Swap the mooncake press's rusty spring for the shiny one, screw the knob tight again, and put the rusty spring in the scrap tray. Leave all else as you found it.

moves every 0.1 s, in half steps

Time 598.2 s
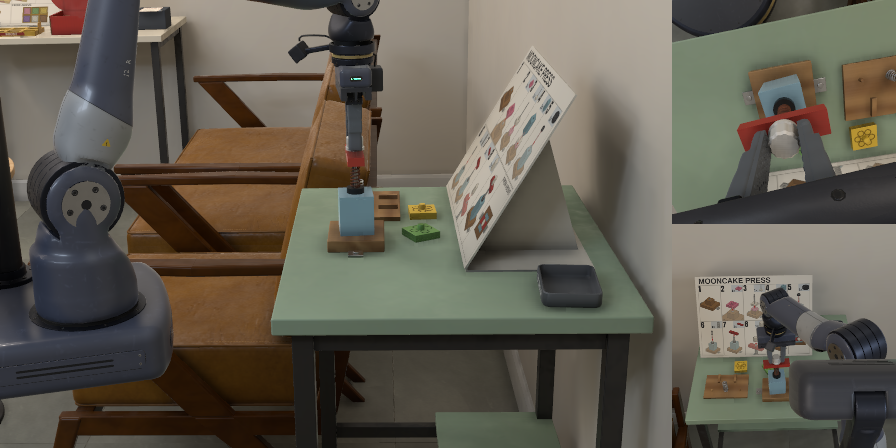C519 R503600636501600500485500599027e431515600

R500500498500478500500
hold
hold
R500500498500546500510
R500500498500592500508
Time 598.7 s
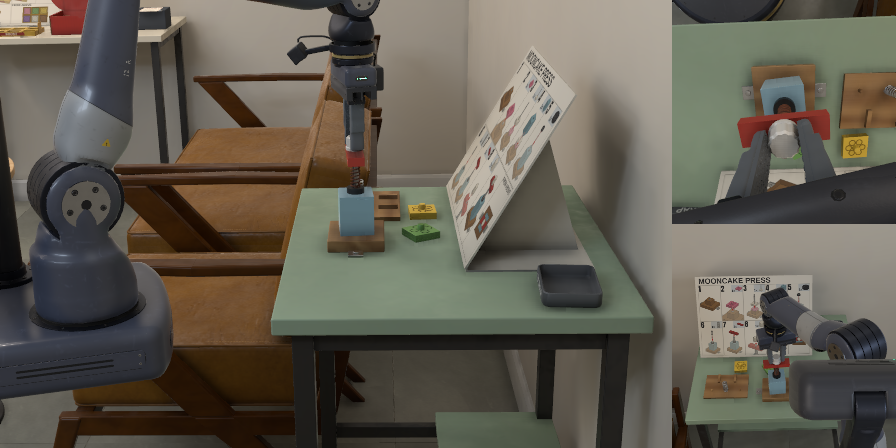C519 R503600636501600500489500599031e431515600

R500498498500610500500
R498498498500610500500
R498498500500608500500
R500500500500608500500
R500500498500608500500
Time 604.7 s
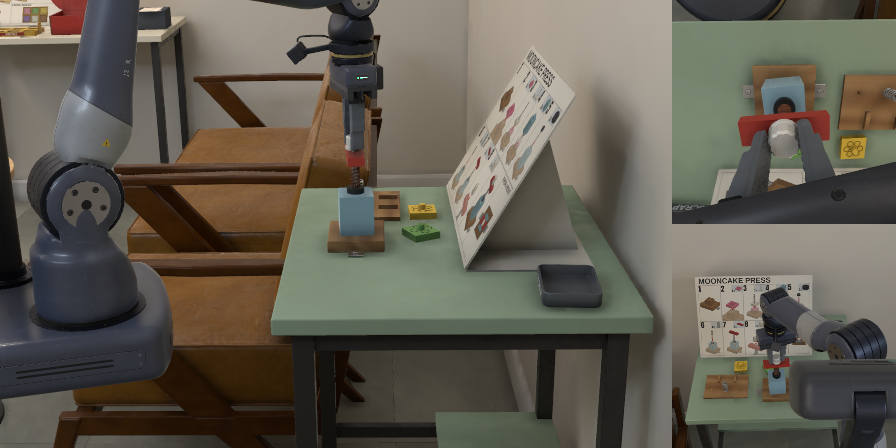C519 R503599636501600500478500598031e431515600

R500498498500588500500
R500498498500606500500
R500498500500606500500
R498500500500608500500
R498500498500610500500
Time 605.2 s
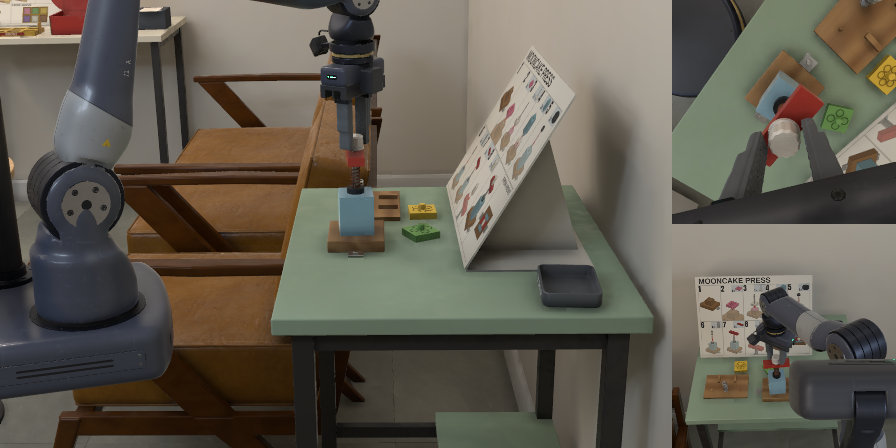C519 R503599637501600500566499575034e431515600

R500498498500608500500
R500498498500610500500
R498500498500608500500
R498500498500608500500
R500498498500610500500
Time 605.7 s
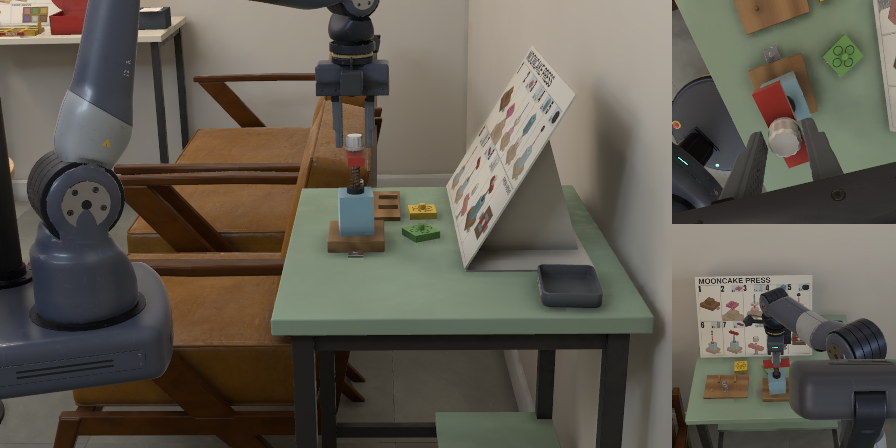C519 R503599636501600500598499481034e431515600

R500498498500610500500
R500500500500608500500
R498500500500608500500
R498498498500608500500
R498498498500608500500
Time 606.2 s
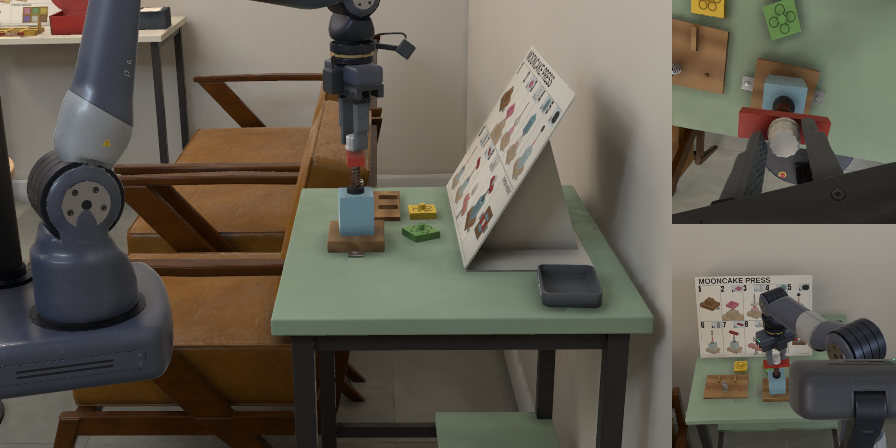C519 R503599637501600500543500410034e431515600

R500500498500608500500
R500500498500608498500
R500498498500608498500
R498498498502610500500
R500500498502610500500
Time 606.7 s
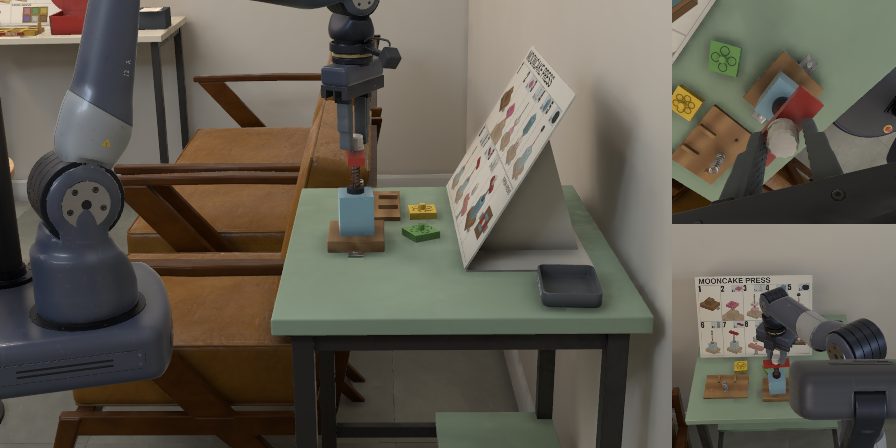C519 R503599636501600500445500416034e431515600

R500500498500610500500
R500498500500610500500
R498498500500610500500
R498498498500608500500
R500500498500610500500
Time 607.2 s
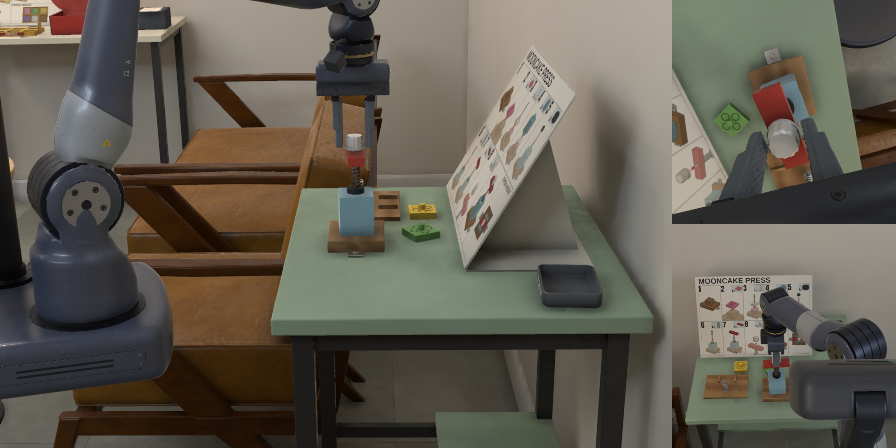C519 R503599636501600500401501515034e431515600

R500500498500610500500
R500500498500594500488
R498498498500516500500
R498498498500436500500
R498498498500398500500
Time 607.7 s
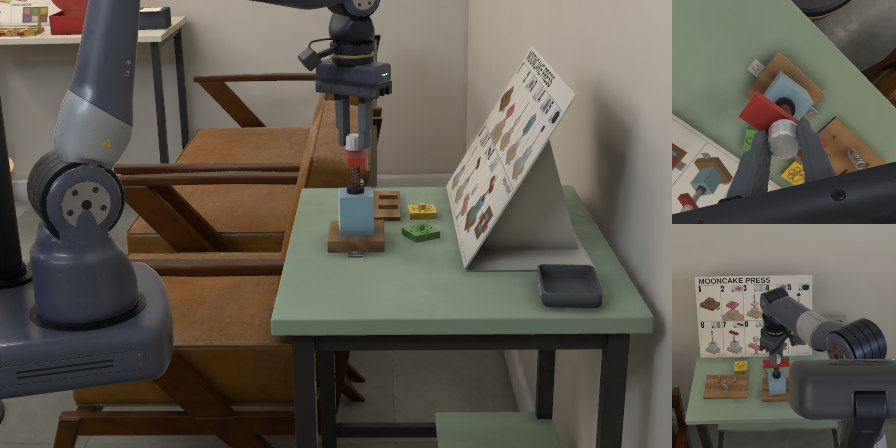C519 R503599636501600500413501549026e431515600

R498498498500390500500
R498498498500390500495
R498498498500390500500
R498498500500390502500
R498498500500392502500
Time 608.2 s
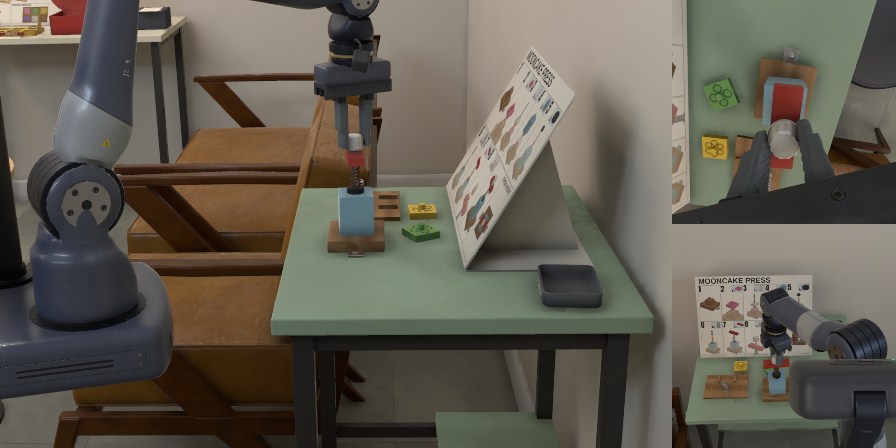C519 R504599636501600500413501450026e431515600

R498498498500390502500
R498498498500392500500
R498498498500390500500
R498498498500390502500
R498498498500392502500
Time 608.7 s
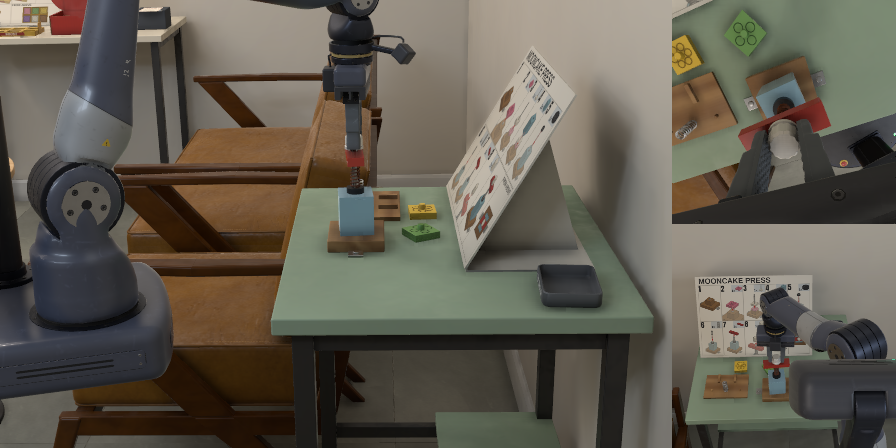C519 R504599637501600501499501400026e431514600

R498498498500392502500
R498498498500392500500
R498498498500390500500
R498498498498390500500
R498498498498392500500
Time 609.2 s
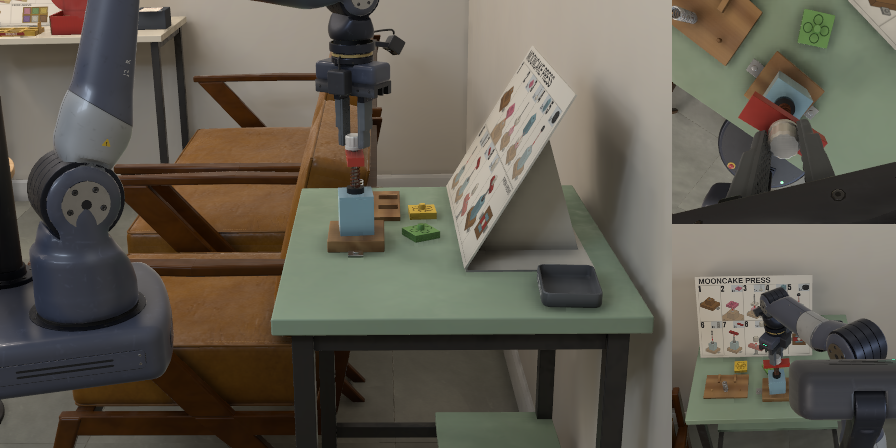C519 R503599637501600500585499448026e431514600

R500498498500390500500
R500498498500390502500
R498498498500390500500
R498498498500390500500
R498498498500392500500
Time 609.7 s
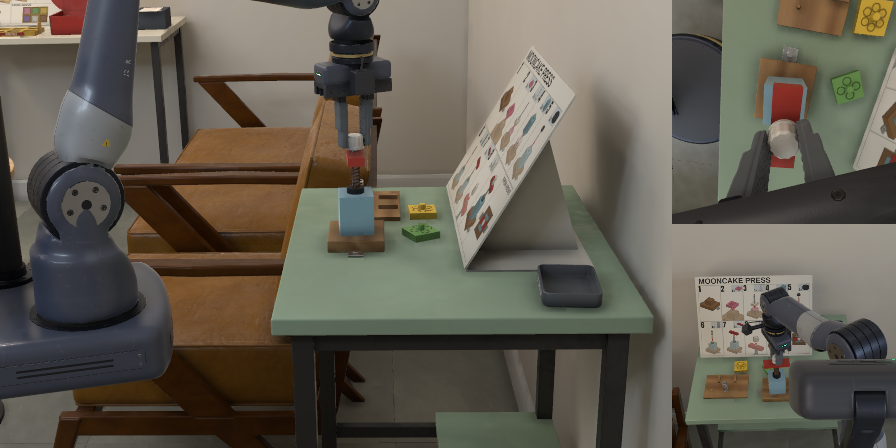C519 R503599637501600501588499548026e431514600

R500498498500392500500
R500500498500392500500
R500500498500390500500
R498498498500390500500
R498498498500398500500
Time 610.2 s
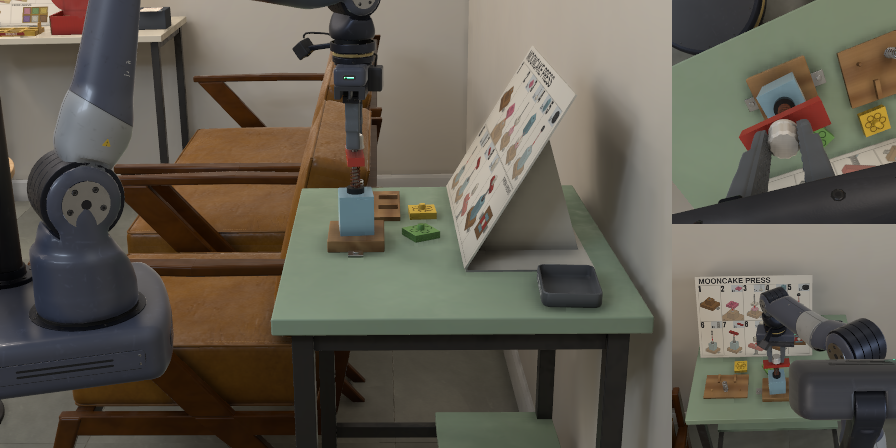C519 R503599636501600500504500600026e431515600

R500494498500438500500
R500490498500478500500
hold
hold
hold
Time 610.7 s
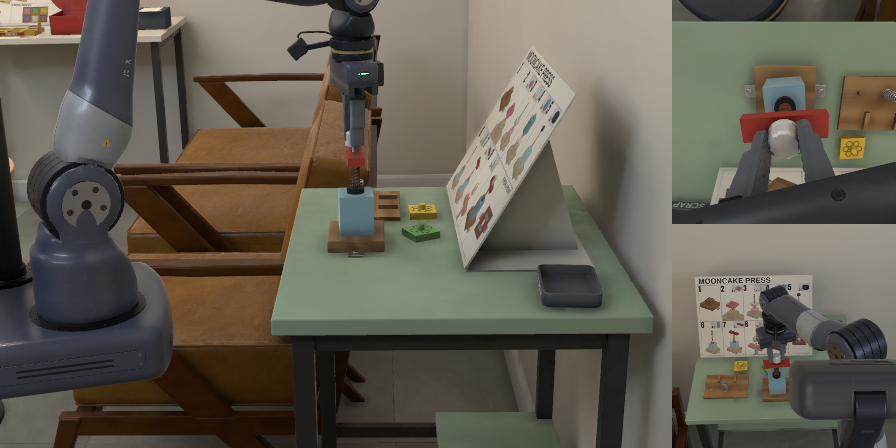C519 R503598636501600500476500597026e431514600

R500472502502526500500
R501450508500556500500
R500452522500578500500
R503470540500592500500
R503494548500598500500
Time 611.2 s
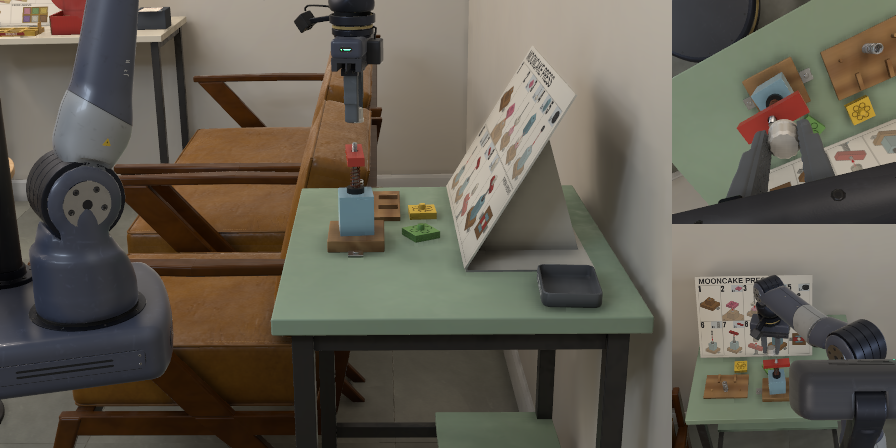C519 R504589642501600500530499595026e431515601

R503514546500600500500
R503524540500602500500
R500528534500600500500
R502530530502600500500
R502530528502600500500
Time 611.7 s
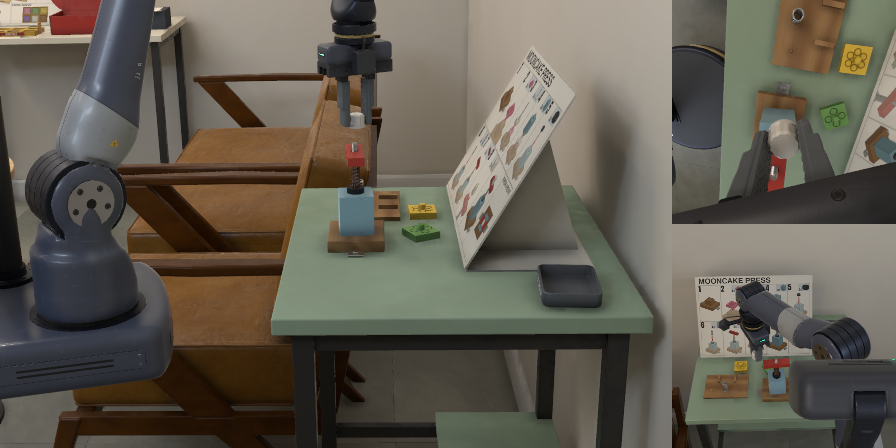C519 R505594652501600500592499539026e436517607

R502532526500602500500
R500534526500602500500
R500536524500600500500
R500538524500602500500
R502540522500600498500
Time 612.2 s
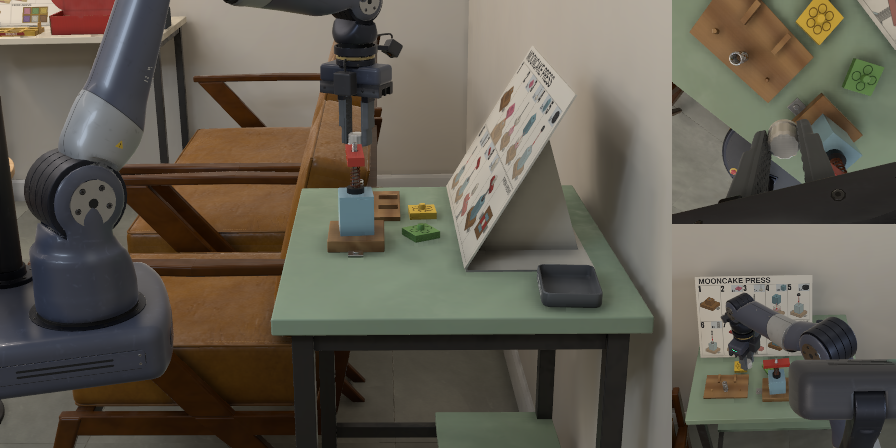C519 R505605660501600500579500439026e440521612

R502544522500600498500
R502550524502602500500
R502556524502596500500
R499552520500572500500
R499544514500546500500
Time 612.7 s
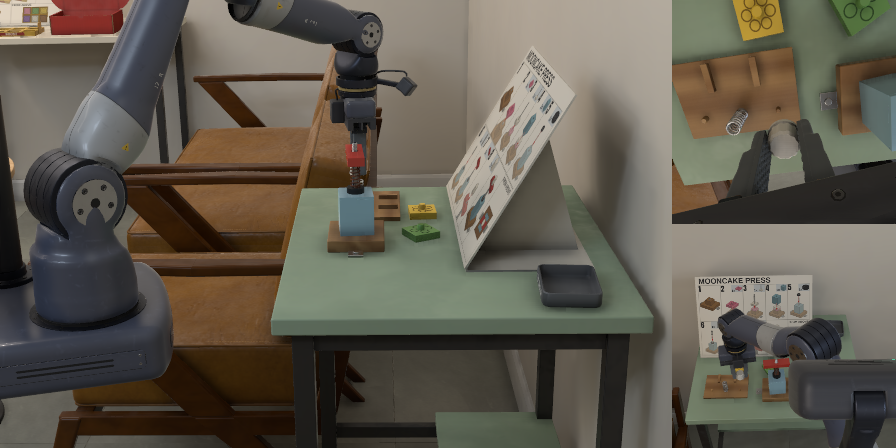C519 R506618667501600500509500400026e445526619

R498526506502524500500
R498508500502508500500
hold
hold
hold
R500522498
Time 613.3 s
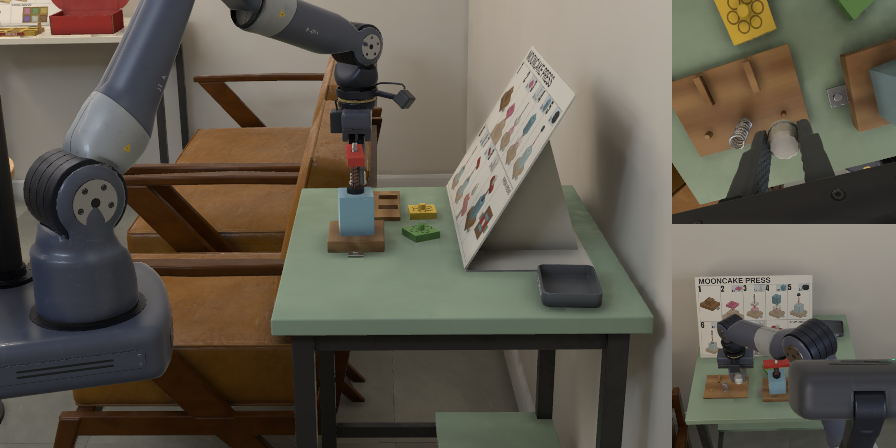C519 R506623668501600501493501400026e447527620

R500544500
R500548500
R498540498
R498530498
R498520498
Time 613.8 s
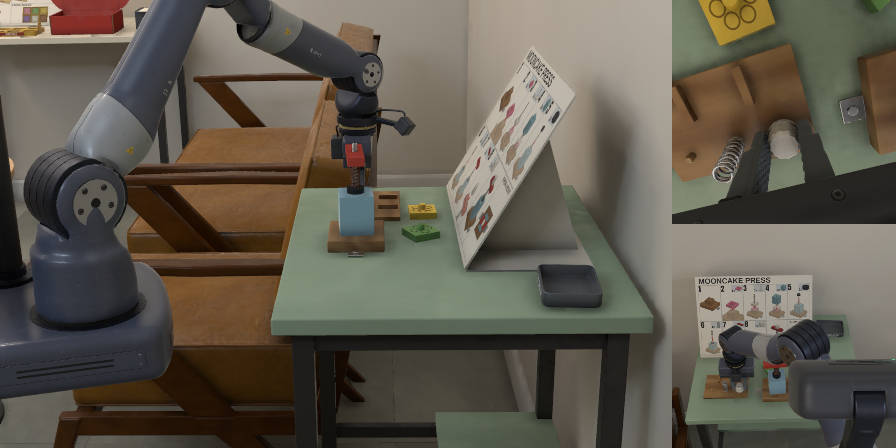C519 R506635669501600501494501400026e450531623

R498510498
R500504498500500498510
R500500498500500500509
hold
R500498498500500500500
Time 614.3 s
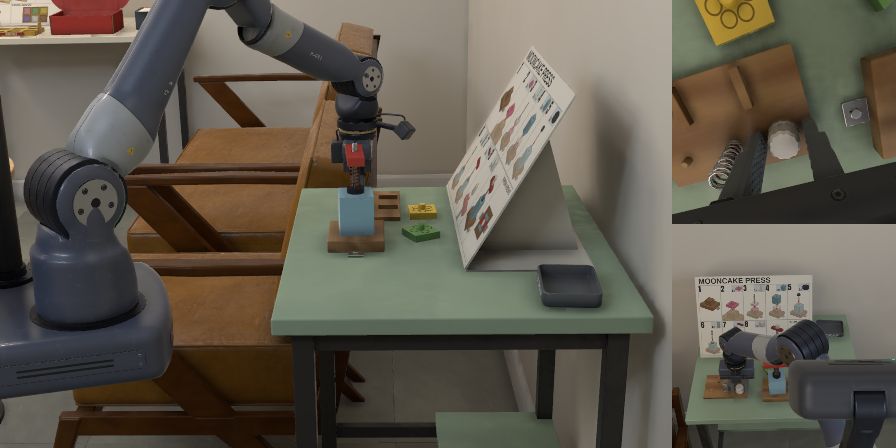C519 R506637669501600500494500400035e451531623

hold
hold
R498470498
R498440498
R500416496500498500500
R500400494500498500516
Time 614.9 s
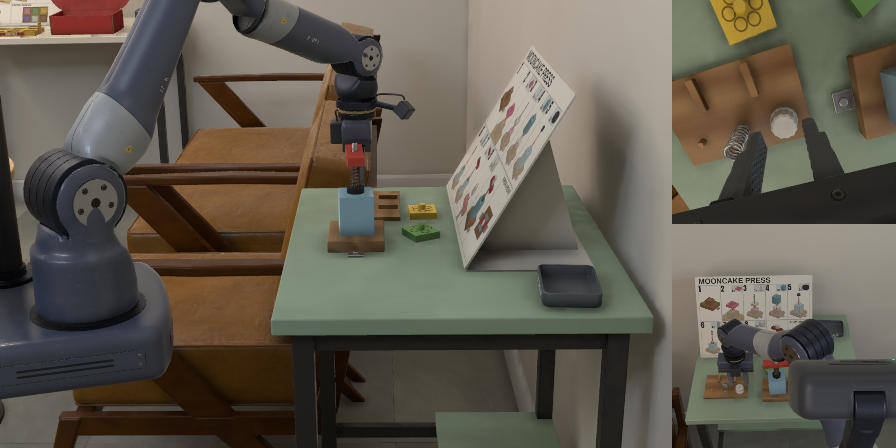C519 R506625669501600500494500400035e447528621

R499392488500496500500
R497392480500496500529
R498396470500496500500
R497402456500494500527
R495424432500494500500
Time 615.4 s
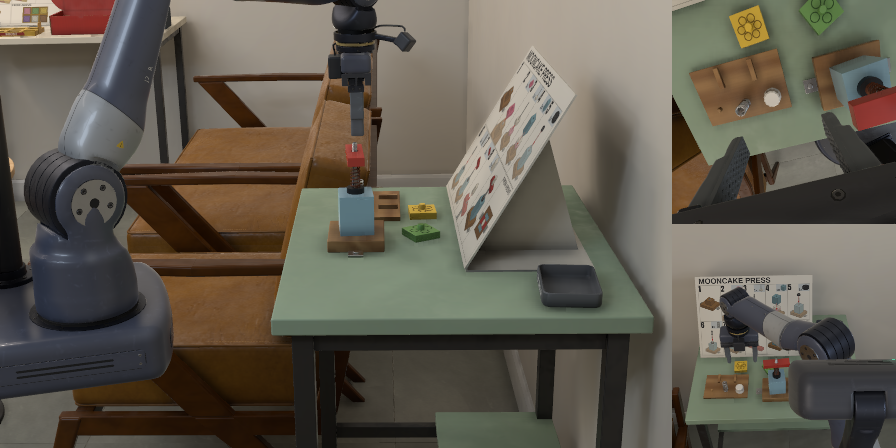C519 R505599663501600501498501400069e439520612

R492452410500494500522
R491488402
R493518404500496500500
R495534430
R495532458
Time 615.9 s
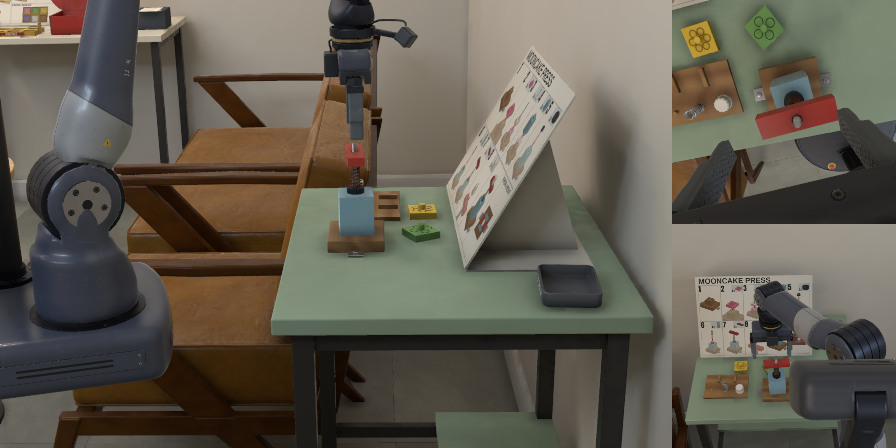C519 R504594640502600501502501400096e431514600

R497520480
hold
hold
hold
R500518500
R502536500
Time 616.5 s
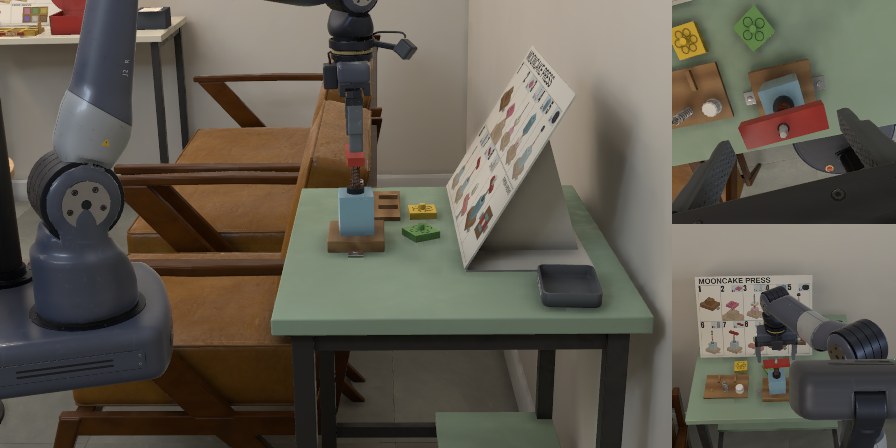C519 R503598636502600501502501400096e431514600

R502534500
R500520498
R498512498
hold
hold
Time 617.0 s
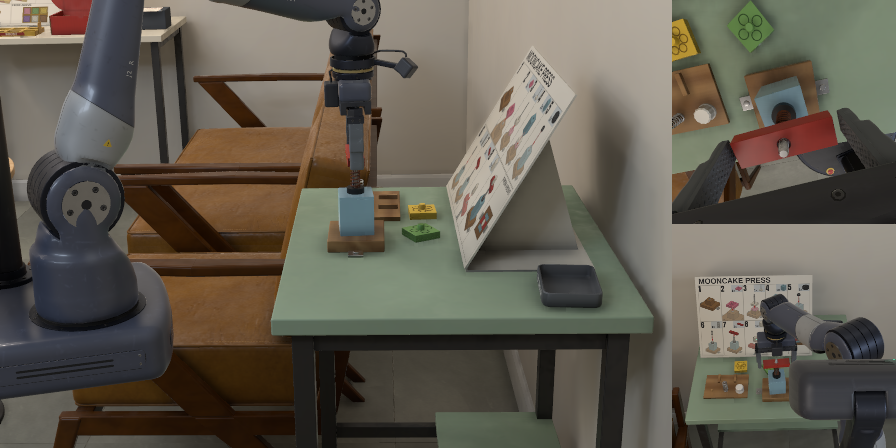C519 R504605637501600501502500400096e433515600

R500498498500500500484
hold
hold
hold
hold
hold
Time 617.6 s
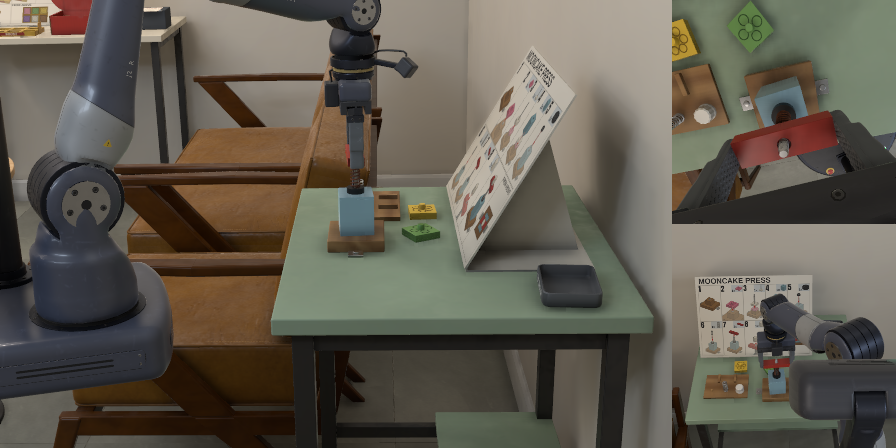C519 R504605636501600500502500400083e433515600

R498474498
R500450500
R500432502
R503428508
R510444527500502500500
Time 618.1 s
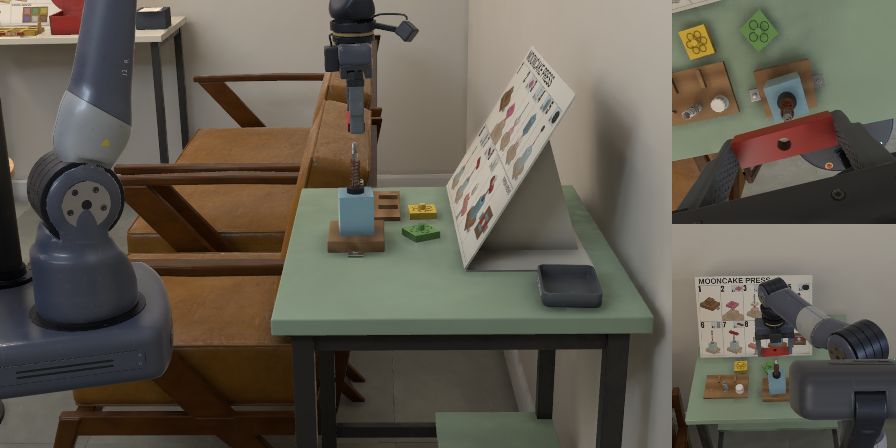C519 R504591637502600501502501400083e430514599

R518472549
R525510570500502500500
R528542580500504500500
R530562582500506500500
R528568578502506500500
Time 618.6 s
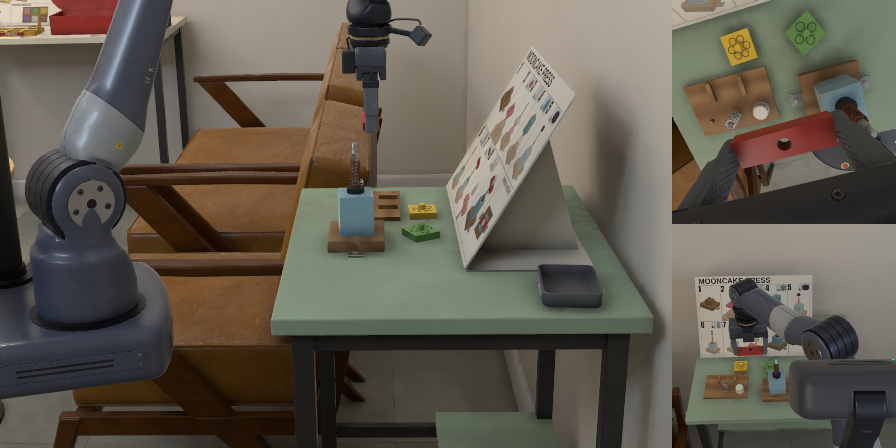C519 R512598659501600500498500400083e441521610

R525574574502504498500
R525576572502504498500
R523578569502504500500
R520576561502504500500
R515564543
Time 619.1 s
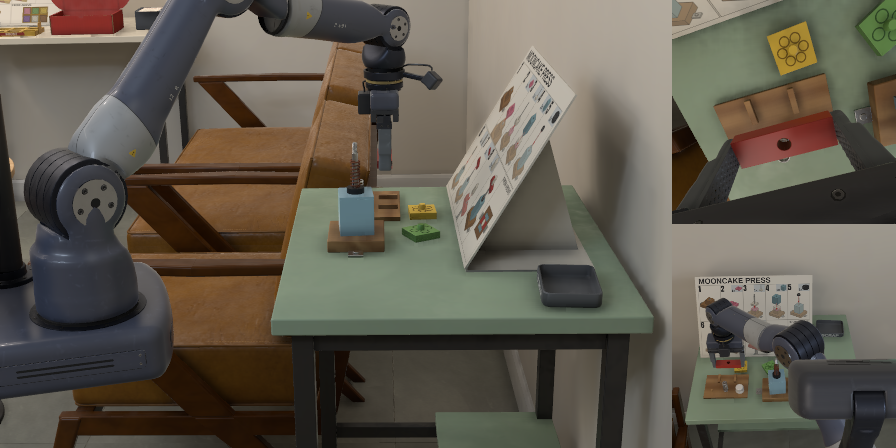C519 R518619678501600500494500400083e454534625

R508544526
R503522510
hold
hold
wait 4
R500496496
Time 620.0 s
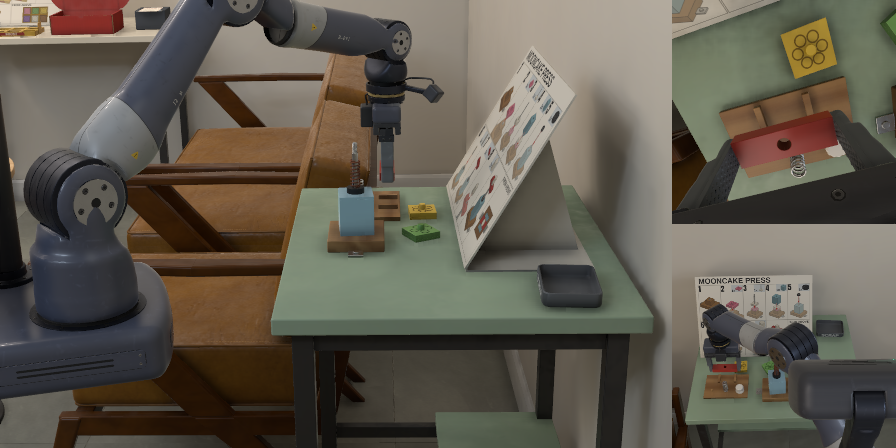C519 R519624680501600501494501400083e456538628

hold
hold
hold
R498518498
R498536498
R498542496
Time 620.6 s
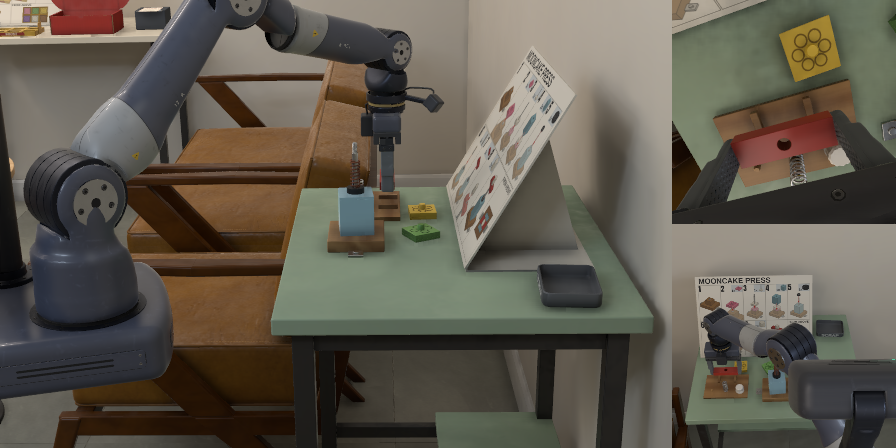C519 R519629680501600501494501400083e457539629

R498536496500502498500
R498528498
R500518498500500500500
R500508498
R500502498500500500513
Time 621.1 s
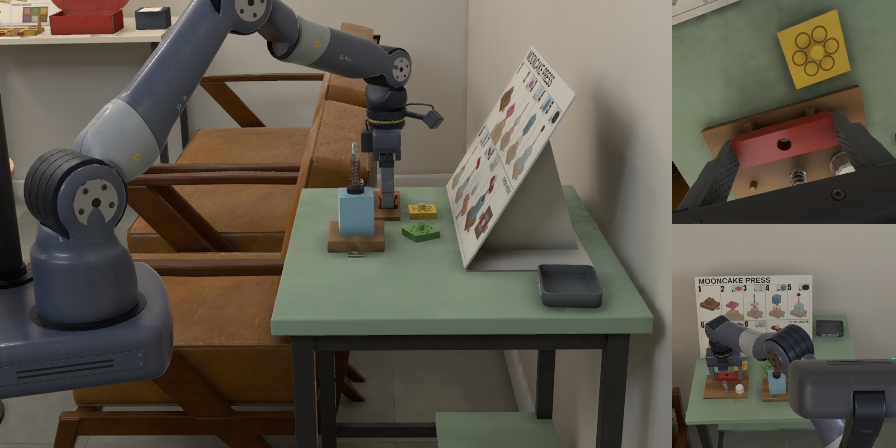C519 R519635680501600500494500400084e459541630

hold
R498498498
hold
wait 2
R498476498
R496452496
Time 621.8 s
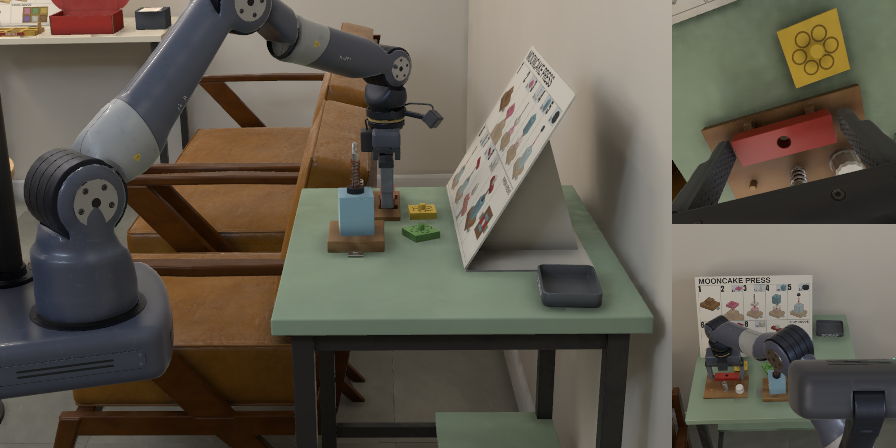C519 R519635680501600500494500400096e458541630

R483432487
R468426476500500498484
R457424465500500496500
R451428457500500494472
R450430449500498494500
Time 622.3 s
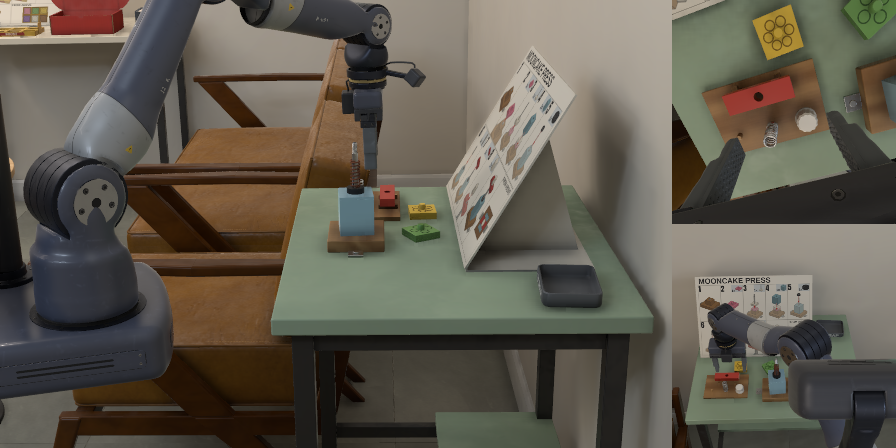C519 R510614673505600500494501400074e446527621

R452434443500498494474
R457438435500500494500
R465442430500500494479
R476448421499500492500
R488454415498500494500
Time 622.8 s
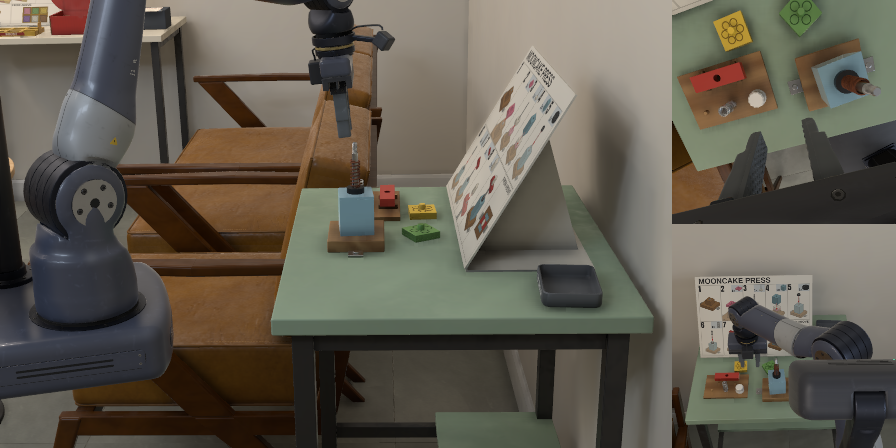C519 R500599657511599500495501400035e429515605

R504468415498500496500
R518484418500500496500
R522500438
R519510463
R511510483
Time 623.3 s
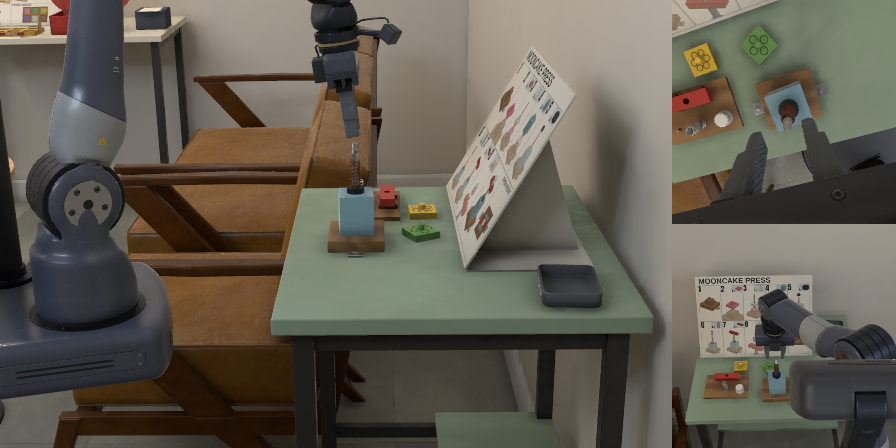C519 R503594637514599500495501400035e425512597

hold
R500500500500500498500
hold
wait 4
R500500500
hold
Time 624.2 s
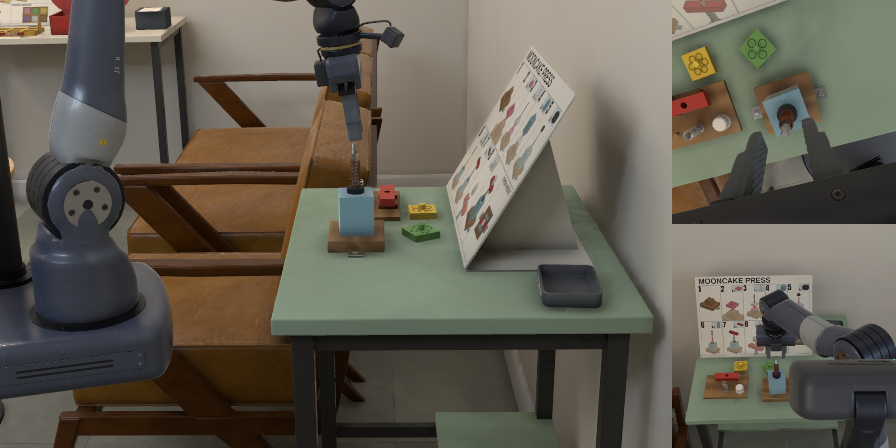C519 R504596637515599500495501400035e425513597

hold
hold
R498522498
R498546498
R500556498
R500554498
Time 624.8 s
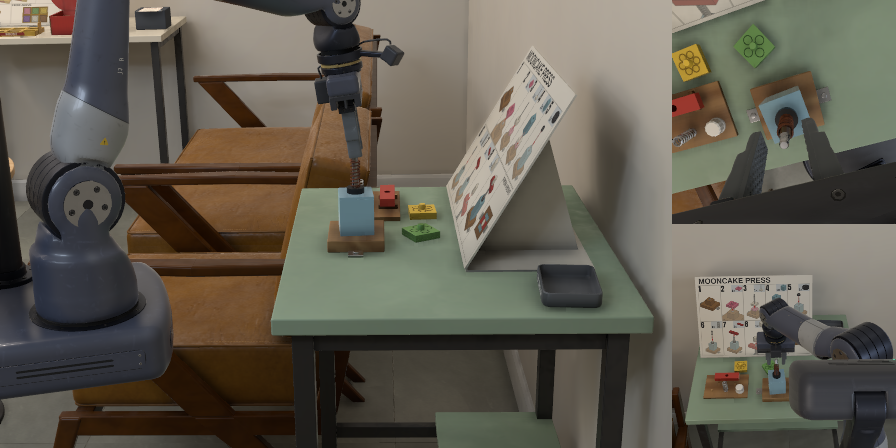C519 R504604637515599500495501400035e427513599

R498540498
R498522500
R500510500
R500502498
hold
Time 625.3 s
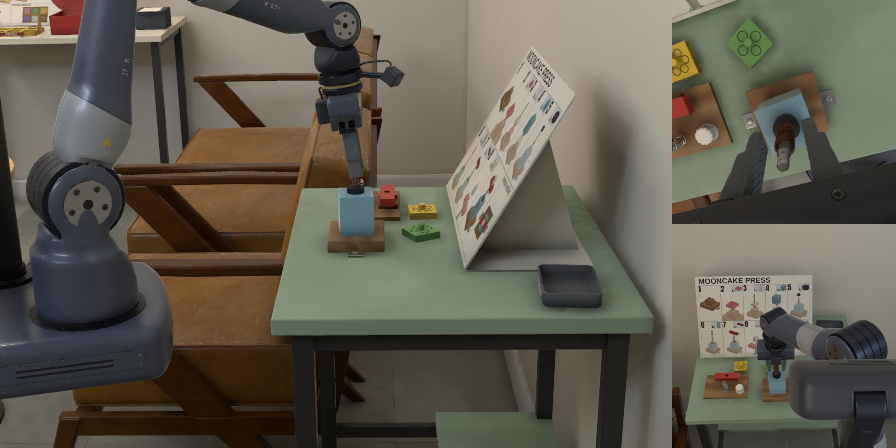C519 R504610637515599500495501400035e429514600

R498498498500500500478
hold
hold
hold
hold
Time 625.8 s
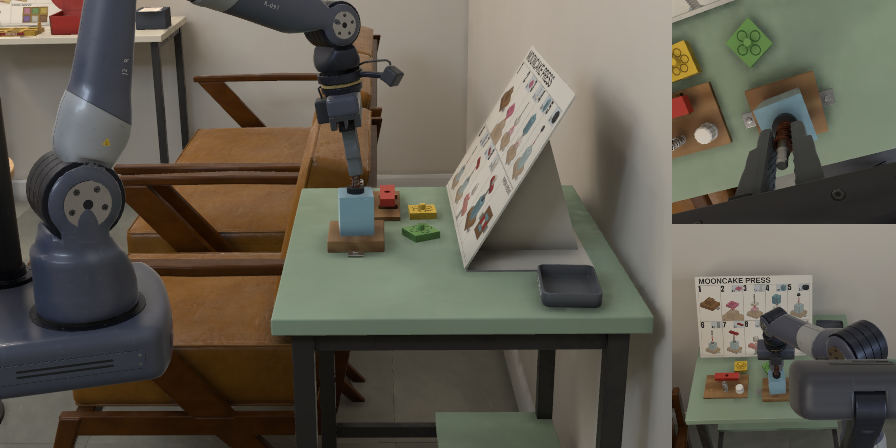C519 R504610637515599500495501400016e429514600

hold
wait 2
R500476498
R500450498
R500434498
R500428500
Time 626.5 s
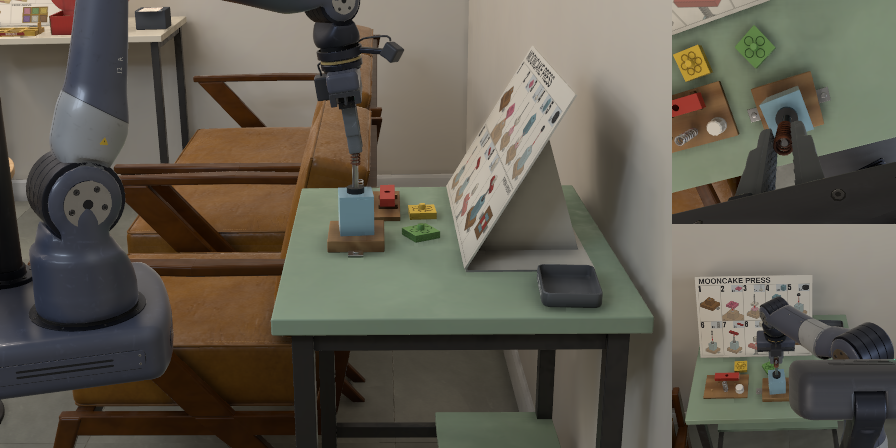C519 R504599637515599500495501400016e426513598

R500424498
R501424492
R506434470
R510446443
R518468418
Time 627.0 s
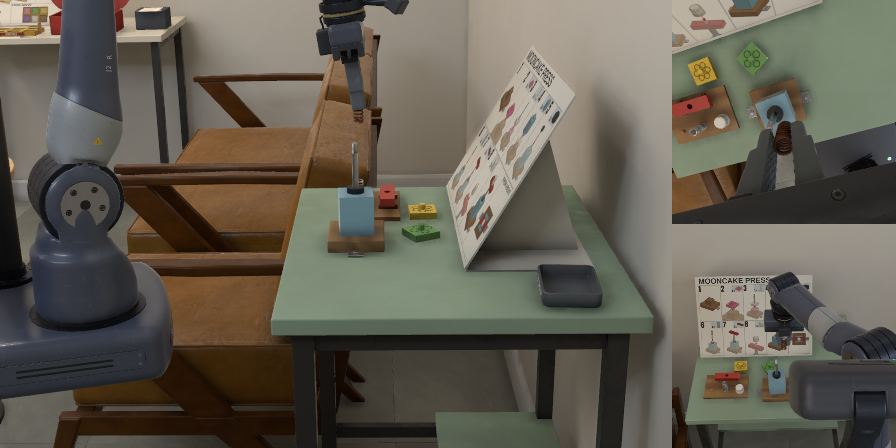C519 R506582628515599500495501400016e421511594

R529492408
R537510405
R542520409
R550526414
R556532420
